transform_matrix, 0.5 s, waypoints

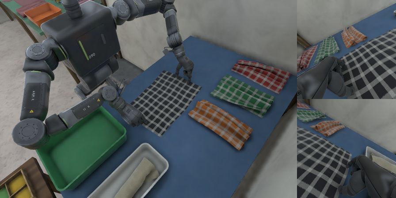R 398 -76 27, 0 22 -97, 100 0 0, 39, tips 15 10 124, 16 83 125, 6 43 74, -10 40 66, -22 39 60. L 408 285 26, 0 -23 -97, -100 -1 0, 40, tips 15 -9 125, 15 -85 126, 6 -43 74, -10 -41 66, -22 -39 59. Base. Camera 779 -311 740, -48 39 -79, 74 66 -12
right matrix: -0.001 1.000 -0.004 0.398 0.975 0.002 0.223 -0.076 0.223 -0.004 -0.975 0.027; gripper: 0.039; thumb: 0.015 0.010 0.124; index: 0.016 0.083 0.125; middle: 0.006 0.043 0.074; ring: -0.010 0.040 0.066; little: -0.022 0.039 0.060
left matrix: 0.006 -1.000 -0.001 0.408 -0.974 -0.006 -0.227 0.285 0.227 0.002 -0.974 0.026; gripper: 0.040; thumb: 0.015 -0.009 0.125; index: 0.015 -0.085 0.126; middle: 0.006 -0.043 0.074; ring: -0.010 -0.041 0.066; little: -0.022 -0.039 0.059
base: 0.000 0.000 0.000

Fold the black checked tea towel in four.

right matrix: -0.001 1.000 -0.001 0.401 0.993 0.002 0.115 -0.068 0.115 -0.001 -0.993 0.044; gripper: 0.037; thumb: 0.015 0.011 0.125; index: 0.015 0.082 0.126; middle: 0.006 0.043 0.075; little: -0.021 0.039 0.060
left matrix: 0.003 -1.000 0.000 0.406 -0.993 -0.003 -0.118 0.282 0.118 0.001 -0.993 0.044; gripper: 0.034; thumb: 0.015 -0.013 0.125; index: 0.015 -0.078 0.126; middle: 0.006 -0.043 0.073; ring: -0.010 -0.040 0.066; little: -0.021 -0.039 0.059
